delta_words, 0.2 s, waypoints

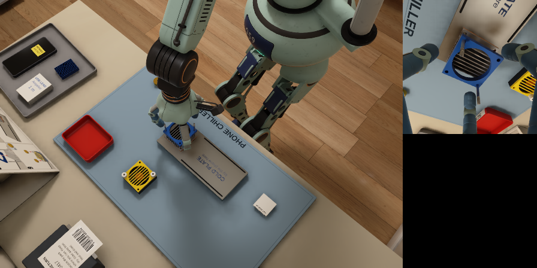R -57 801 433, 0 100 0, -69 0 -72, 82, tips 0 -49 147, 43 25 147, -42 25 147. Base. Camera 888, -1 89 46, 100 1 0

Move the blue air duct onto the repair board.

R down 9 tipaway 0 close 1i500500500m500500500 B500500500
